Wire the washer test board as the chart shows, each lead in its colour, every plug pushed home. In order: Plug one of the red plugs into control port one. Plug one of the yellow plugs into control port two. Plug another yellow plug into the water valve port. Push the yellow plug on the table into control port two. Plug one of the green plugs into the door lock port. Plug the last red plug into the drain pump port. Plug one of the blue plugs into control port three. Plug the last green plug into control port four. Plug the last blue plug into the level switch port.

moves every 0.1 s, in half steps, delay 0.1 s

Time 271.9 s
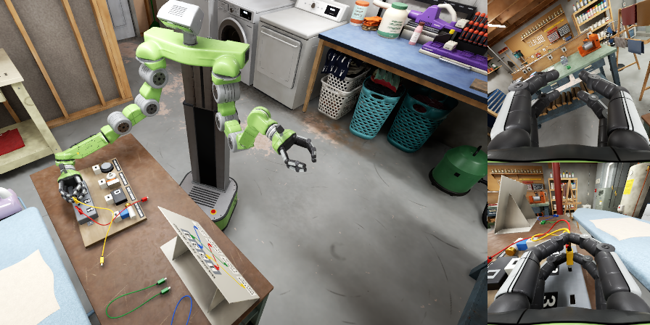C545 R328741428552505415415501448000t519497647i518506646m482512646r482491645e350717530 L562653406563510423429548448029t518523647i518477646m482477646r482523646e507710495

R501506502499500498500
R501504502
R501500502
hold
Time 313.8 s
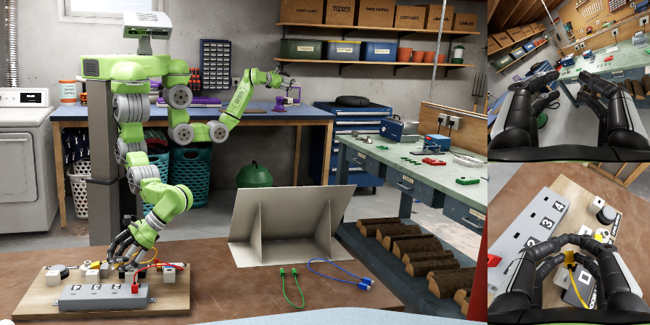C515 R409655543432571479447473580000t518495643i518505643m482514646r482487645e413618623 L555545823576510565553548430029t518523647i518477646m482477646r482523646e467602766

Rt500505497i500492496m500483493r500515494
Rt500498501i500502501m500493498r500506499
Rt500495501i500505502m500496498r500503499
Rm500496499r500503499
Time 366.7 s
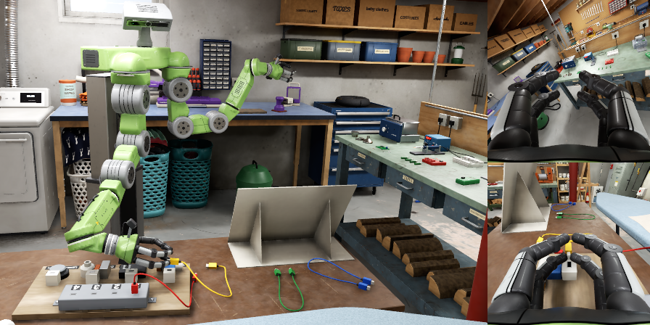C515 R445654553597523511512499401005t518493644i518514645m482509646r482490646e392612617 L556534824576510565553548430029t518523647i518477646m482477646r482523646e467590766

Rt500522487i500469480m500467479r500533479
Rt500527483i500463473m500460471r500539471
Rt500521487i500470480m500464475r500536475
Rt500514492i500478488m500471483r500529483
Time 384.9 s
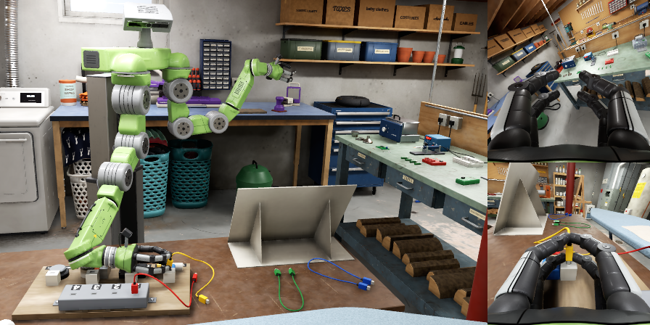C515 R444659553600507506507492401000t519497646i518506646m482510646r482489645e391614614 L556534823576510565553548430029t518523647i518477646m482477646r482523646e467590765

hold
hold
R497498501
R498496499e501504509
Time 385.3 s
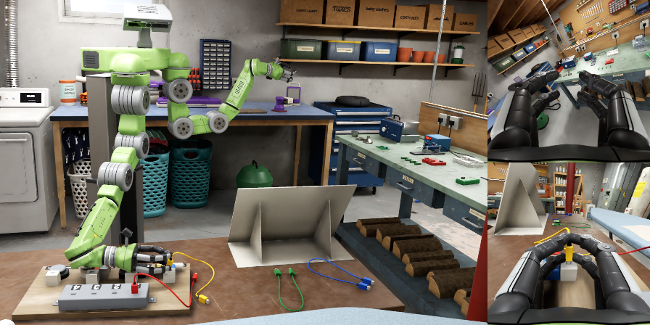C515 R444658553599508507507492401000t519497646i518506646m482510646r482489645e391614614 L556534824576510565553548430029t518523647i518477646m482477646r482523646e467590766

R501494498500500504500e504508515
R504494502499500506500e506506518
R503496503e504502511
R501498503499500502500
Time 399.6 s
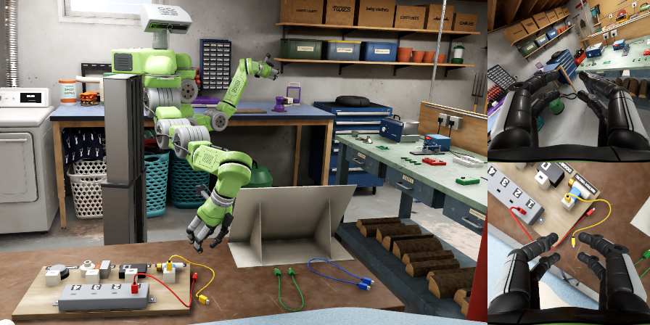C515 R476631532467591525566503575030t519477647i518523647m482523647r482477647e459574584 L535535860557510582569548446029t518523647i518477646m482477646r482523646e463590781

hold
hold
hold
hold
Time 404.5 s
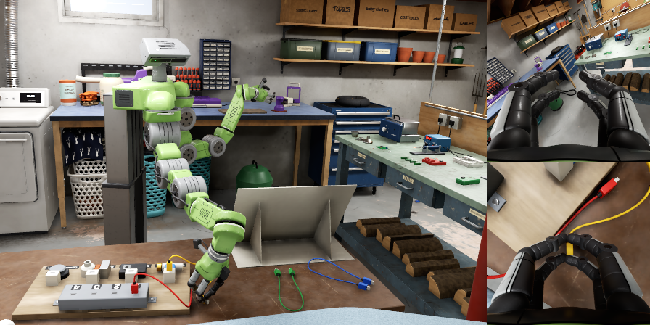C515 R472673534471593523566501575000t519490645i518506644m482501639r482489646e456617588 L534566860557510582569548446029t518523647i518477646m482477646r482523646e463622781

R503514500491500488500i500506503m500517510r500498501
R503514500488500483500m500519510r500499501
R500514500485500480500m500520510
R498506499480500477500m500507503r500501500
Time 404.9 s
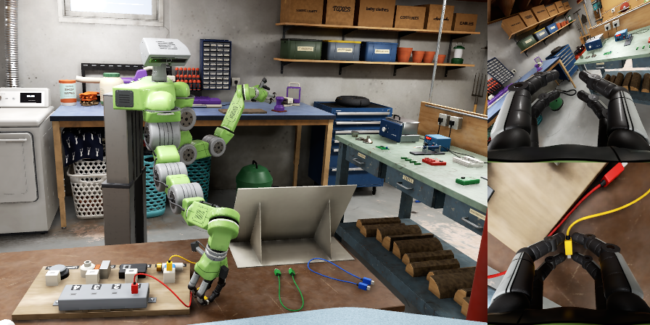C515 R474675533483597514566500575009t519488647i518512647m482516648r482487647e452625593 L534566859557510582569548446029t518523647i518477646m482477646r482523646e463622781

R498506503478500473500m500502501
R495508506475500470500m500499500
R493508505475500470500t500503500i500496500m500493499r500503500
R498504503485500483500t500505500i500494500m500489498r500505500
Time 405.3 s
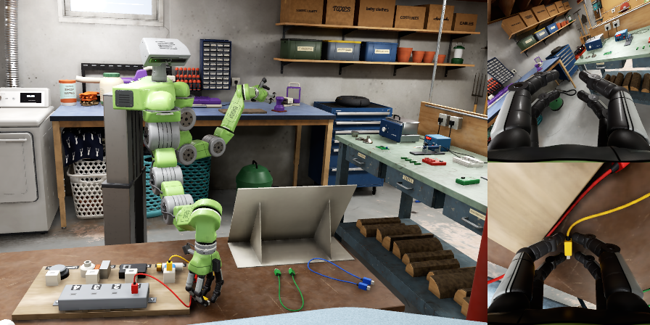C515 R474676533504600496566500576008t519488647i518512647m482516649r482488647e444639603 L534566859557510582569548446029t518523647i518477646m482477646r482523646e463622781

R499502502495500493500t500505500m500490498
Rt500505500i500499500m500491499r500502500
Rt500508496i500489495m500487494r500511495
Rt500520489i500472484m500470482r500529484
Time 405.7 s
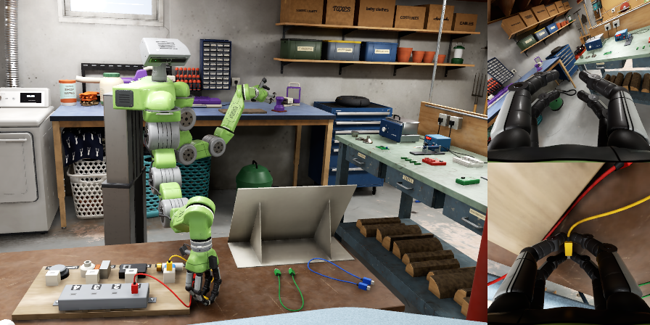C515 R474676533507600494566500576002t519492647i518510647m482509648r482489647e443641604 L534566860557510582569548446029t518523647i518477646m482477646r482523646e463622781

Rt500529481i500458471m500458468r500542471
Rt499531479i500456467m500456465r500544467
Ri500457468r500543468
R499494502m500457466
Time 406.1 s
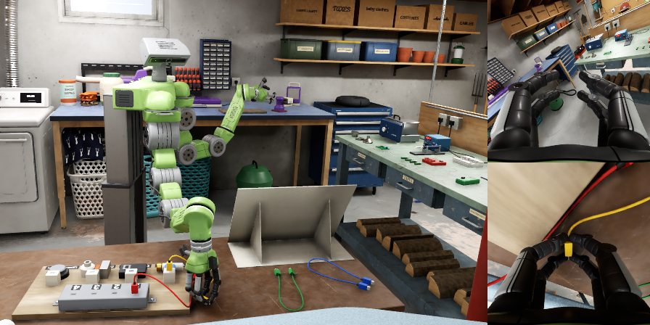C515 R474676533507600494566500576000t519493646i518507646m482507647r482492646e443641604 L534566859557510582569548446029t518523647i518477646m482477646r482523646e463622781

R499486502
R500476500
R497468500
R497462500
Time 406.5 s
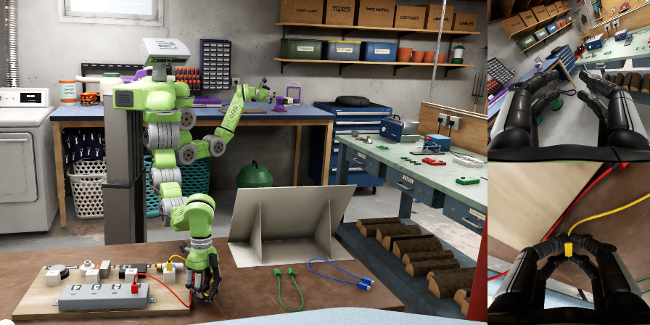C515 R474671533507600494566500576000t519493646i518507646m482507647r482492646e443638603 L534566859557510582569548446029t518523647i518477646m482477646r482523646e463622781

R497464500
R499470502
R499480502
R499490502
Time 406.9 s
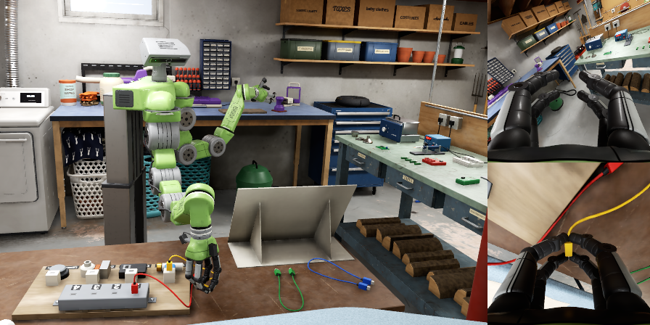C515 R474666533507600494566500576000t519493646i518507646m482507647r482492646e443634602 L534566859557510582569548446029t518523647i518477646m482477646r482523646e463622781

hold
hold
hold
hold
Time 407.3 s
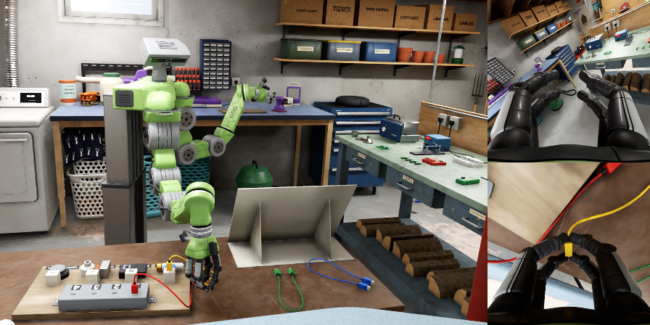C515 R474666533507600494566500576000t519493646i518507646m482507647r482492646e443634602 L534566859557510582569548446029t518523647i518477646m482477646r482523646e463622781

hold
Rt500527482i500461470
hold
R506504502
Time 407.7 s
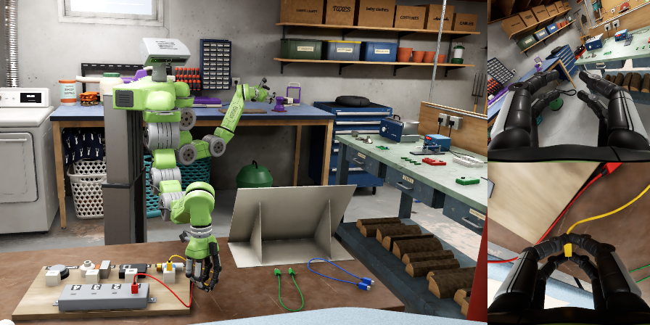C515 R474666533507600494566500576000t518495645i518505645m482507647r482492646e443634602 L534566859557510582569548446029t518523647i518477646m482477646r482523646e463622781

R515510504
R520518503
R523526503e512508504
R520528503e508508506
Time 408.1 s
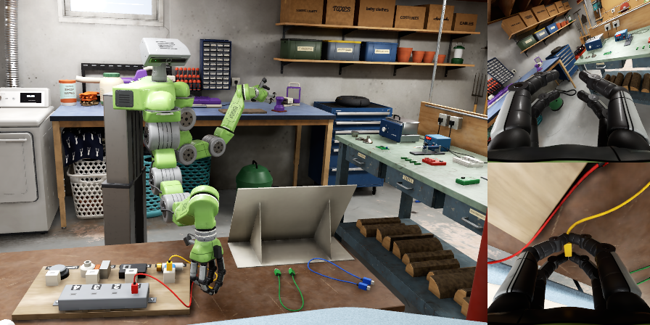C515 R478670533507600494566500575000t518495645i518505645m482507647r482492646e445636603 L534566859557510582569548446029t518523647i518477646m482477646r482523646e463622781

R516528505
R509524505
R503518502
R502512501
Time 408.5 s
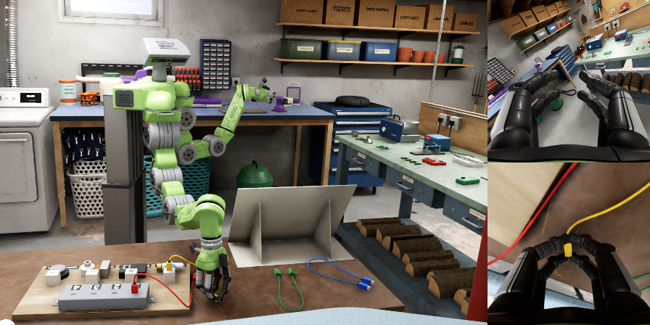C515 R481676534507600494565500576000t518495645i518505645m482507647r482492646e446638604 L534566859557510582569548446029t518523647i518477646m482477646r482523646e463622781

R499508502
Rt500520488i500469479m500466476r500533478
Rt500502497i500492494m500489492r500511493
Rt500487501i500511501m500510499r500492500
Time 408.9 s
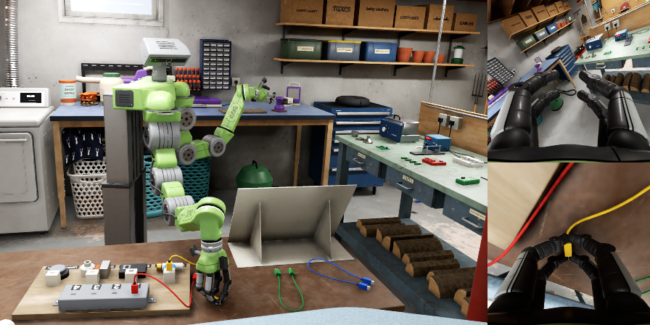C515 R481677534507600494566500576000t518495645i518505645m482507647r482491646e446639604 L534566859557510582569548446029t518523647i518477646m482477646r482523646e463622781

Rt500484502i500516501m500514500r500488500
Rt500483503i500517502m500515501r500487501
Rm500510501r500491501
Rt500493501i500508501m500503500r500497500
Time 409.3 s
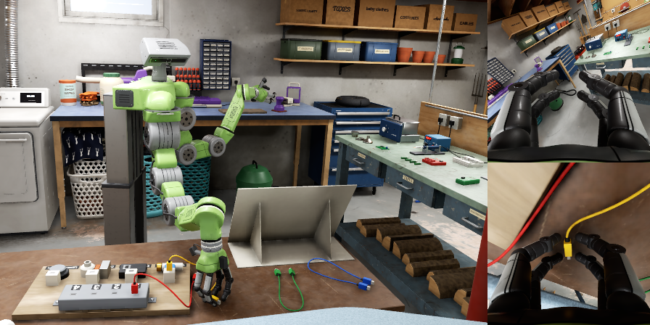C515 R481676534507600494566500576026t518479646i518521646m482521647r482479646e446638604 L534566859557510582569548446029t518523647i518477646m482477646r482523646e463622781

Rt500497500i500503500m500499500r500501500
R497494500t500506499i500493498m500491498r500508498
R497486500t500514496i500481494m500482494r500518494
R495476503t500522492i500471488m500473488r500527488
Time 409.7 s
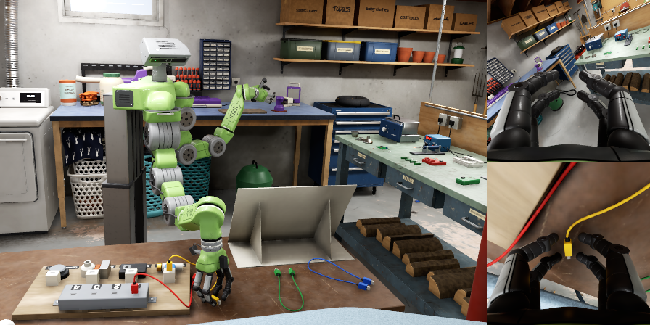C515 R481675534507600494566500576010t518486644i518512643m482510643r482489643e446638604 L534566859557510582569548446029t518523647i518477646m482477646r482523646e463622781

R490470510t500497501i500504502m500506502r500495502
R486468512i500513505r500488504
R485470513m500514505r500486505
R491478508m500507502r500493502
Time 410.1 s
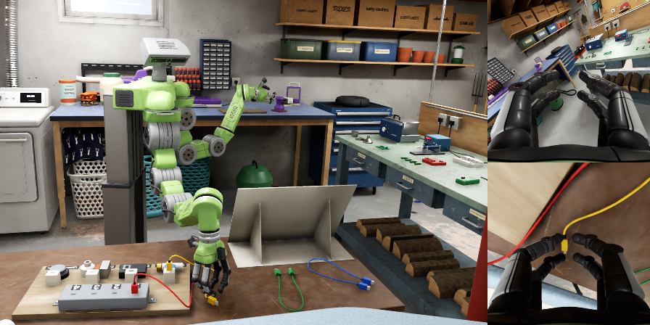C515 R479669536507600494566500576021t518481646i518518646m482518646r482482646e445635605 L534566859557510582569548446029t518523647i518477646m482477646r482523646e463622781

R496486502m500502500
Re500486500 Le502500501
hold
Rr500501500
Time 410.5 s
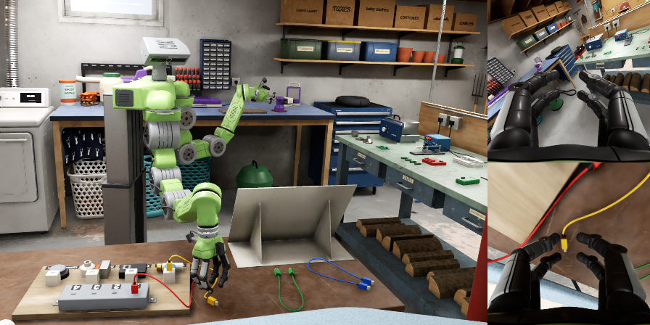C515 R478667536507600494566500576024t518480646i518520646m482520646r482479647e445633605 L534566859557510582569548446029t518523647i518477646m482477646r482523646e463622781

R498500503
Rt500501500i500499500m500499500
R494502498502498501500t500503499i500496499m500495499r500506498
R489508494503498502500t500501500i500499500m500499500r500501499
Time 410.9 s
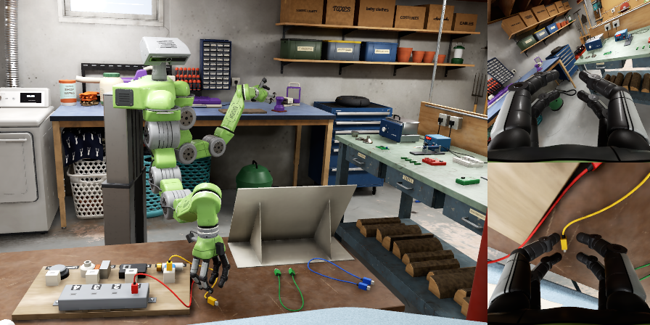C515 R478667536507600495565500576022t518481646i518519646m482519646r482481647e445633605 L534566859557510582569548446029t518523647i518477646m482477646r482523646e463622781

R488518493503498505500
R492524494503496505500r500498501
R497528498
R498528499
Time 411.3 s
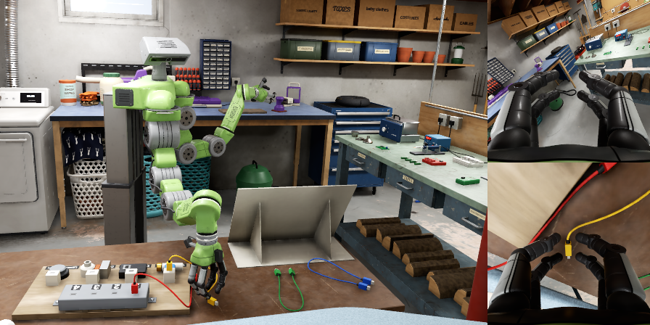C515 R477673535504600497564500577022t518481646i518518646m482519646r482481647e445634603 L534566859557510582569548446029t518523647i518477646m482477646r482523646e463622781

R499524502
R499516502500500500500
R499508502
hold
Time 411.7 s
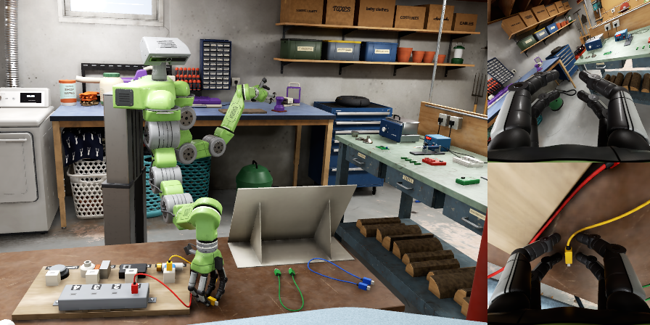C515 R477677535503600497563500577021t519481646i518518646m482519646r482481647e445636604 L534566859557510582569548446029t518523647i518477646m482477646r482523646e463622781

hold
Rt500502500i500499500m500498500r500503499
Rt500504500i500496500m500496500r500505500
Rr500505500
Rt500505500m500495500r500504500
Rt500504500i500496500m500495500r500505500
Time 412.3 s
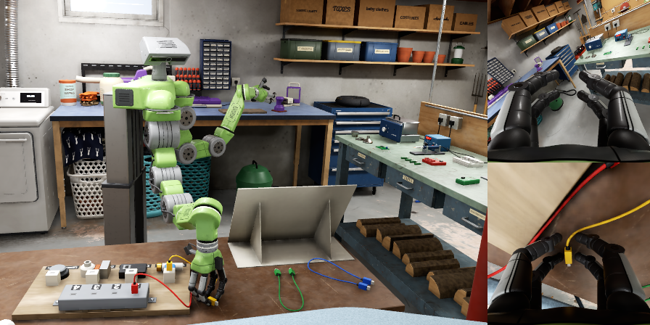C515 R477677535503600497563500577015t519484646i518515646m482516646r482485647e445636604 L534566859557510582569548446029t518523647i518477646m482477646r482523646e463622781

Rt500504500i500496500r500505500
Rt500505500m500495500r500505500
Ri500496500m500501500r500500499
Rt500505500i500496500
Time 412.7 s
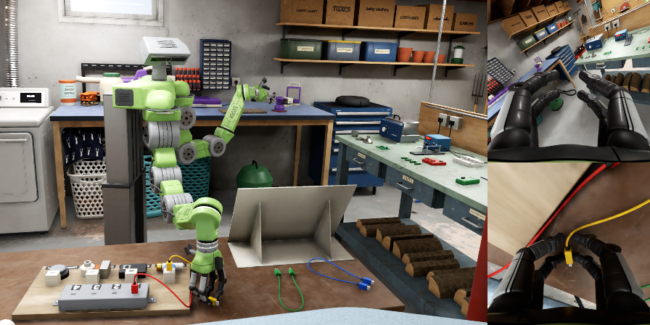C515 R477677535503600497563500577007t519489646i518512646m482513647r482487647e445636604 L534566859557510582569548446029t518523647i518477646m482477646r482523646e463622781

Rt500505500i500496500m500501499r500500499
Rt500505500i500495500
Rt500506500i500495500
Rt500506499i500494499
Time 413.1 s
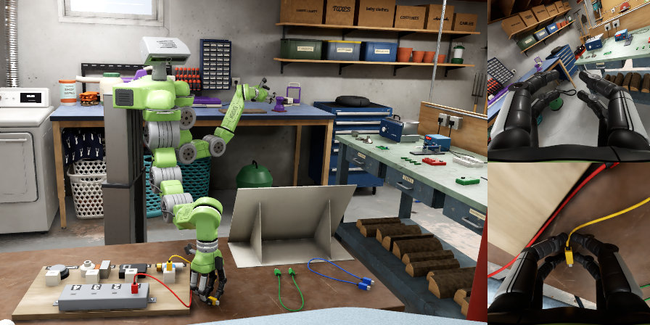C515 R477676535503600497563500577002t519493647i518510647m482514646r482487646e445636604 L534566859557510582569548446029t518523647i518477646m482477646r482523646e463622781

Rt500507499i500493499
Rt500503499i500492499
Rt500513493i500482491m500485494r500515494
Rt500525485i500466479m500469483r500531483
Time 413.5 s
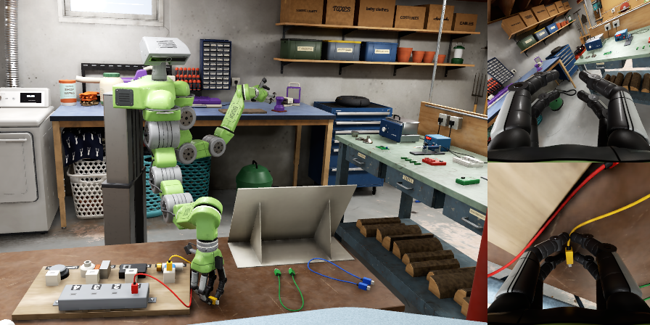C515 R477676535503600497563500577000t518494648i518509648m482514646r482487646e445636604 L534566860557510582569548446029t518523647i518477646m482477646r482523646e463622781

Rt500534476i500455464m500458471r500542470
Ri500457466r500540471
R497496500i500458467
R496488502t500531478r500539472
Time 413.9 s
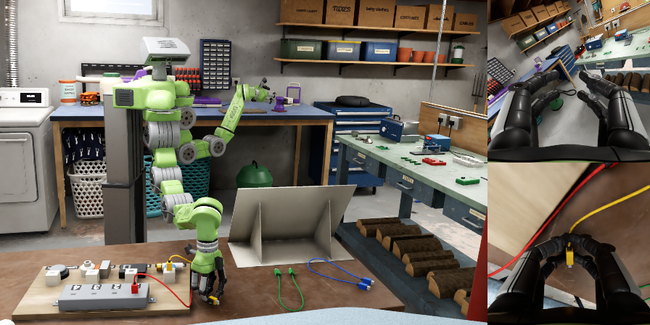C515 R477677535503600498563500577000t518497647i518506646m482512645r482491645e445636604 L534566859557510582569548446029t518523647i518477646m482477646r482523646e463622781

R497476500
R499468502
R499462502
R496462502
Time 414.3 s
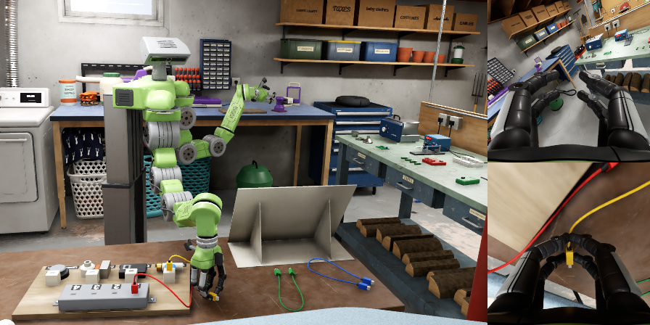C515 R477671535503600497564500577000t518496647i518506646m482512645r482491645e445633603 L534566859557510582569548446029t518523647i518477646m482477646r482523646e463622781

R497470500
R499478502
R499488502
hold
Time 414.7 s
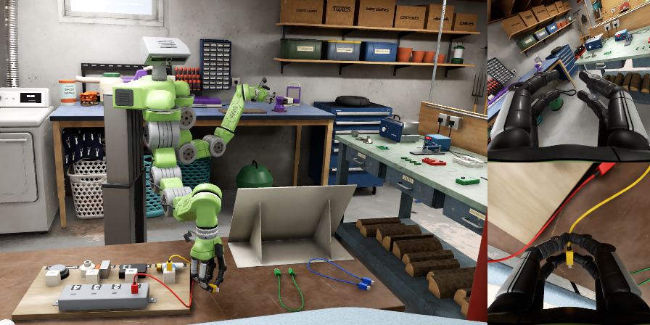C515 R476666535503600497564500577000t518496647i518506646m482512645r482491645e445630603 L534566859557510582569548446029t518523647i518477646m482477646r482523646e463622781

hold
hold
L497494500
L497486500e500484500
Re498474509 L499476502e498476499
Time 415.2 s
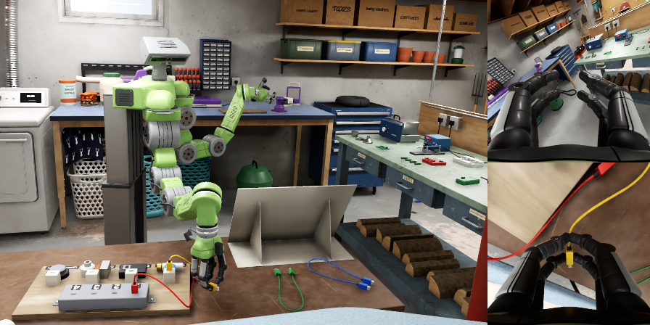C515 R476666535503600497563500577000t518496647i518506646m482512645r482490645e445629603 L534565859557510582569548446029t518523647i518477646m482477646r482523646e463621781

L498472503e502474501
Re498484506 L496476502e500476500
L496486502e500484500
L499492502e500492500
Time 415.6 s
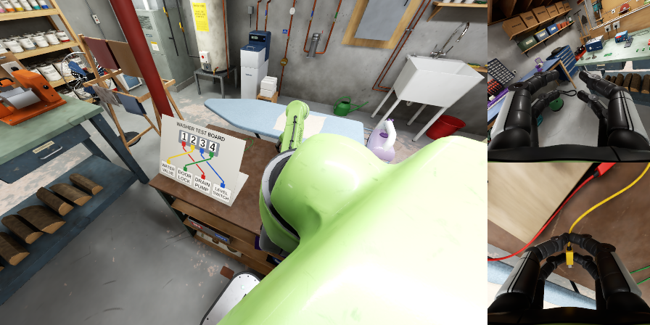C549 R558649403499600504402500478000t518496647i518506646m482512645r482490645e541609329 L314543182405510470478548585029t518523647i518477646m482477646r482523646e418600200

Le498500500
hold
hold
hold
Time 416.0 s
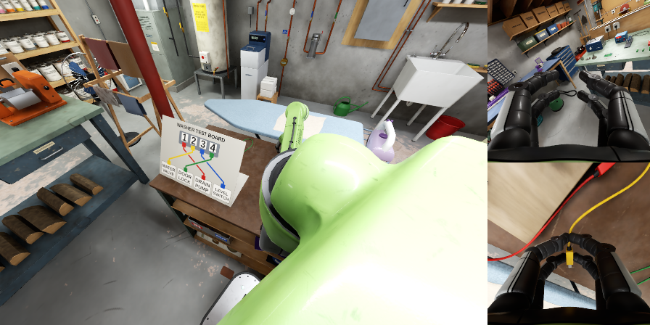C549 R558651403499600504402500478000t518496647i518506646m482512645r482490645e541610329 L314544182405510470478548585029t518523647i518477646m482477646r482523646e418601200

R498498500
R494498502 B498500499
R486498506500498500500 B496500497
R480498508 B493500495
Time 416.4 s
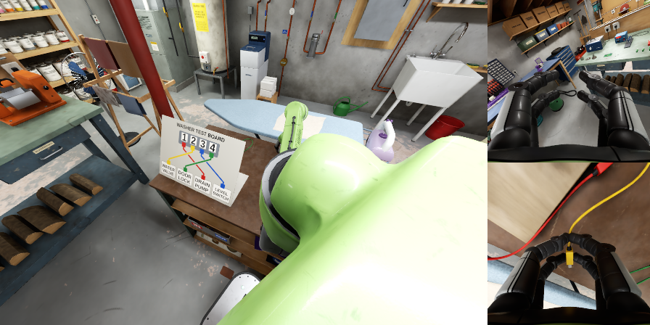C549 R557651404499600504403500477000t518496647i518506646m482512645r482490645e541610329 L314544182405510471479548585029t518523647i518477646m482477646r482523646e418601200

R476496510500498500500 B491500494
R470498514500498500500 L504498496 B490500493
R462498518502496500500 B489500492
R456498521 B487500491
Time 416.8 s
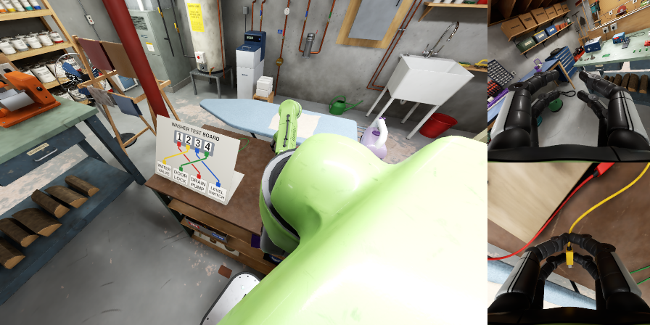C548 R546652406499600504403500477000t518496647i518506646m482512645r482490645e532610330 L308545183405510471479548585029t518523647i518477646m482477646r482523646e411602201

R452498520500496500500 B486500490
R452498521500496500500 B485500489
R450498521500496500500 B485500489
R449498524502494502500 B484500489
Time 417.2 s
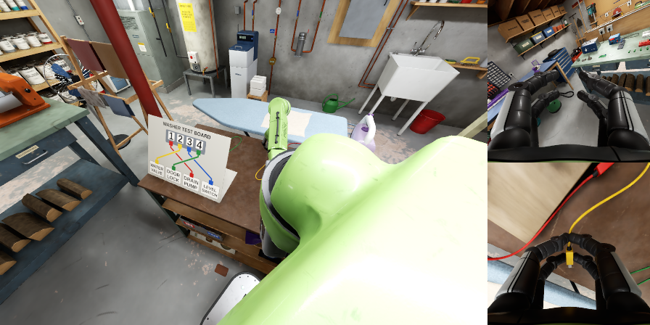C549 R536655408499600504403500474000t518496647i518506646m482512645r482490645e529611331 L308548181405510472480548585029t518523647i518477646m482477646r482523646e412605198

R448498523 B484500489
R448498523500496500500 B484500489
R451496521500496500500 B485500489
R451498520502496500500 B486500489
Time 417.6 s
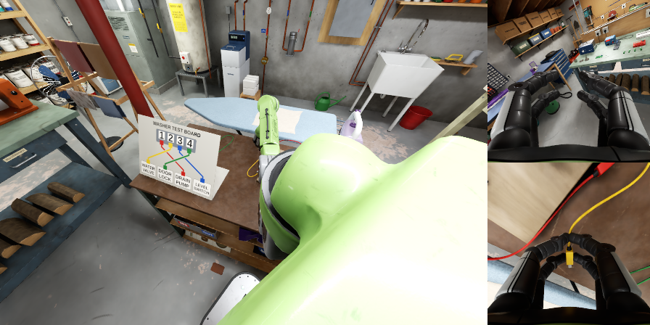C548 R521651413499600503404500470000t518496647i518506646m482512645r482490645e521604335 L305545180405510471479548585029t518523647i518477646m482477646r482523646e409601197

R456498516502496500500 B487500490
R460500515500496500500 B488500492
R466498511 B490500493
R472496509502498502500 B492500494
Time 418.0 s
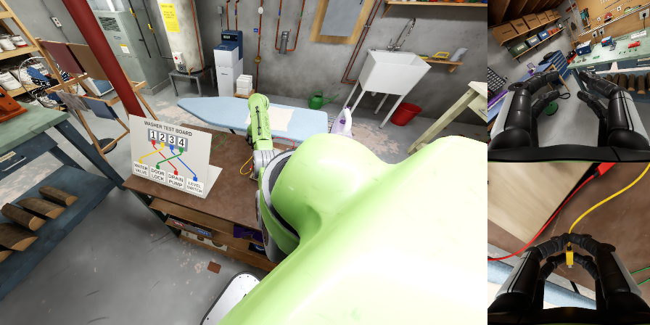C548 R513652420499600504406500467000t518496647i518506646m482512645r482490645e519602342 L309545181405510470478548585029t518523647i518477646m482477646r482523646e413602199

R478498506 B493500495
R484498504500498500500 B495499497
R492498502
R494498502 B499500499
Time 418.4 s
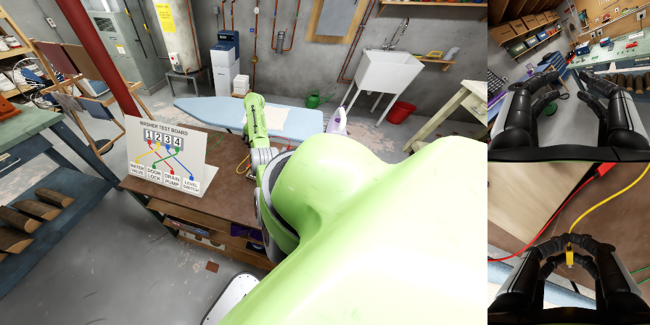C548 R510653422499600504406500466000t518496647i518506646m482512645r482490645e517602344 L308546183405510471479548585029t518523647i518477646m482477646r482523646e412603201

R490500500 B498500498
R484498498502498500500 B497498497
R480496498 B495497496
R474498500500498500500 B493496495
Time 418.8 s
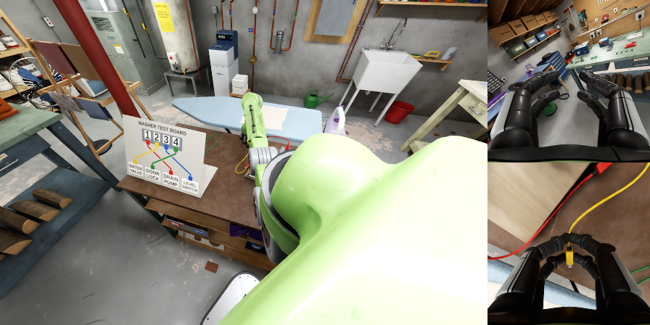C549 R508653422499600504406500466000t518496647i518506646m482512645r482490645e517602344 L308547184405510471479548585029t518523647i518477646m482477646r482523646e413603201

R466498500 B491495494
R458498502500496500500 B490494492
R450498503 B489494491
R446498501500496502500 B489493490
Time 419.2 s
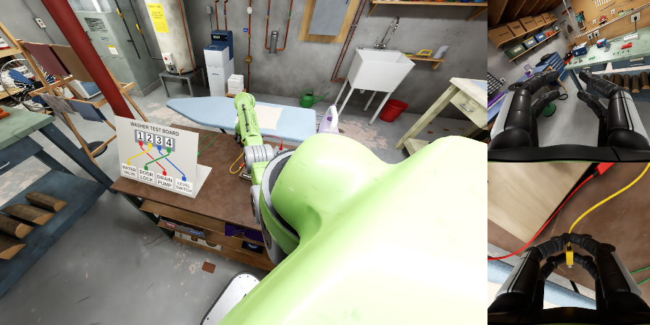C548 R499654424499600504407500464000t518496647i518506646m482512645r482490645e512602346 L308548187405510472480548586029t518523647i518477646m482477646r482523646e412604203

R442498501500496502500 B488493490
R440498503500494500500 B487493489
R440498502 B486492489
R440496500502496500500 B486492489
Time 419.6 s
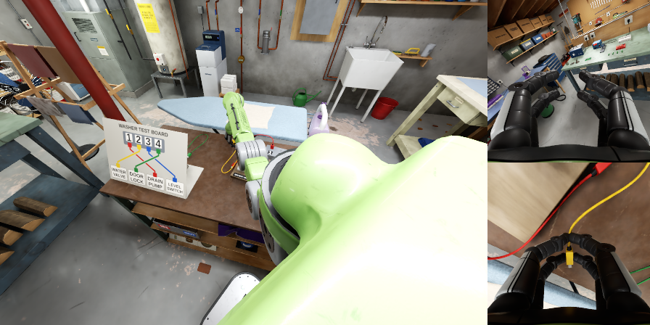C548 R489653424499600503408500461000t518496647i518506646m482512645r482490645e509597347 L311547185405510472480548586029t518523647i518477646m482477646r482523646e415603202

R440496499502496502500 B486492489
R442498499500496502500 B487493490
R446498500500496500500 B488493490
R448498500502496500500 B489493491
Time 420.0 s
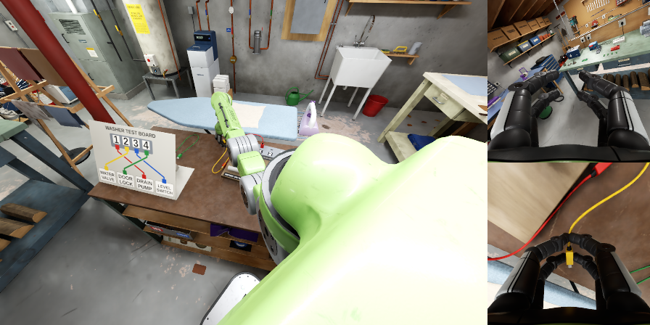C548 R476651424499600504409500459000t518496647i518506646m482512645r482490645e501591348 L311545186404510472480548586029t518523647i518477646m482477646r482523646e414601201

R454498499502496500500 B489494492
R462498499500496500500 B491495493
R468496497 B493496493
R474496497502498502500 B494496495
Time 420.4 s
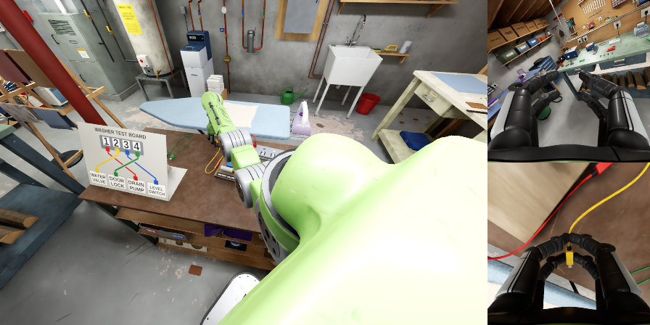C549 R465653422499600504410500456000t518496647i518506646m482512645r482490645e495588348 L310546181405510471479548585029t518523647i518477646m482477646r482523646e414603199

R482498496 B495497497
R490498496
R498498498500500500500
hold
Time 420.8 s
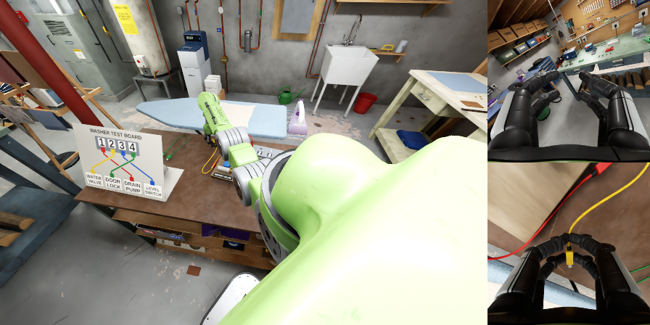C549 R457657425498600504411500455000t518496647i518506646m482512645r482490645e489592352 L307550184405510471479548585029t518523647i518477646m482477646r482523646e411607202

hold
R502498496
hold
hold
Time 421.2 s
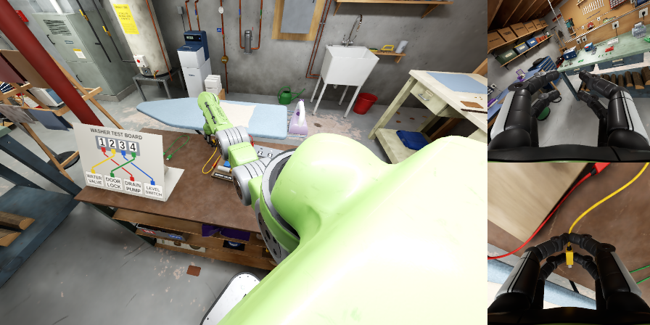C549 R458657425498600504411500455000t518496647i518506646m482512645r482490645e490592352 L307551184405510471479548585029t518523647i518477646m482477646r482523646e412607202

hold
hold
R502476494498502502500i500459468
R504450488496506504500
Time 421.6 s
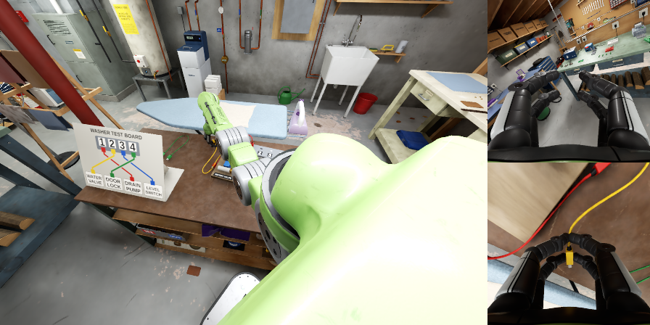C549 R458655425498600503411499455000t518496647i518506646m482512645r482490645e490591352 L307551184405510471479548585029t518523647i518477646m482477646r482523646e411607202

R512432470488516512500
R520426452478528520500
R530426446468538526500e544472496 Le496500502
R538430446462542530500
